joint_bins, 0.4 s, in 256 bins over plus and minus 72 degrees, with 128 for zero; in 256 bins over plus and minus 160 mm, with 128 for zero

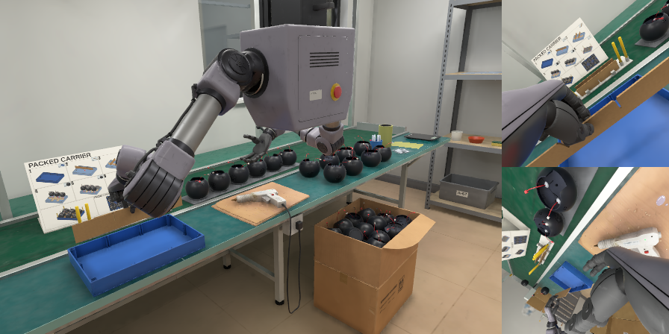R joints 16 25 95 90 -100 107, 477 -185 247, -6 98 18, 0 18 -98, 88, tips 15 -5 124, 25 98 125, 5 98 126, -15 98 122, -38 95 107. L joints -29 51 128 21 -53 35, 379 392 172, 4 0 -100, -100 2 -4, 0, tips 15 -39 124, 21 -53 126, 5 -52 125, -12 -43 55, -28 -40 51. Torso joints 540. Base. Camera -640 746 605, 72 -62 -29, -66 -75 -4

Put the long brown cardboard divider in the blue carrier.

128 128 128 128 128 128 234 128 128 128 128 128 128 128 128 128 128 128 128 128 128 128 130 110 115 125 143 107 1 128 128 128 128 128 128 128 128 128 128 128 128 128 128 128 128 128 128 128
